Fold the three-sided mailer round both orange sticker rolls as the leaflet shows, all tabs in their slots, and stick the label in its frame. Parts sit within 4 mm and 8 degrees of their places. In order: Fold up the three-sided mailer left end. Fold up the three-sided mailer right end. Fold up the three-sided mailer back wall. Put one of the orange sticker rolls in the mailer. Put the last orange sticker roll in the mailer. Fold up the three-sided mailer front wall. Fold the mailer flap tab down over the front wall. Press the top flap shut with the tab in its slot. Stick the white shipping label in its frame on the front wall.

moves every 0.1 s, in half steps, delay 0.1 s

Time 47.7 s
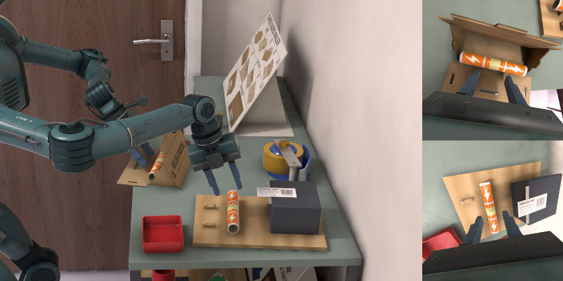C527 R517709593535594501594465502043e438660546 L465724657558581491484500401055e415688735

R504530497500504500500 L511520496
R505536497 L517516494
R507534496500504500500 L522506496
R505532497500504500500 L524500495
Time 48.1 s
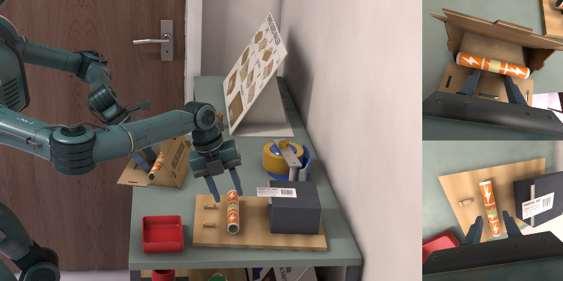C527 R517714592535594501594465501043e438662547 L467727657558581491484500401055e415689734

R505532497500504500500 L524500495
R508526498 L524500495
R508524500 L522498496
R506516501 L518498496
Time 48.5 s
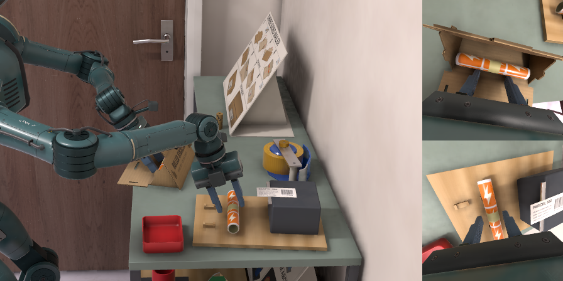C527 R519721591534594500594466498043e439665548 L472727656558581491484500401055e416688732

R502510500500500500475 L514500499
L510500500
L502498500
L469490506
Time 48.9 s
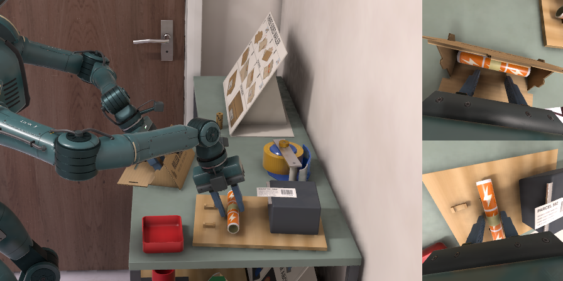C527 R520723592534594500594466498031e439666549 L475727655558581491484500401055e417688731

L439480519e488492533
L445478538
R500496500 L465482556
R498468500500500500494 L489486574
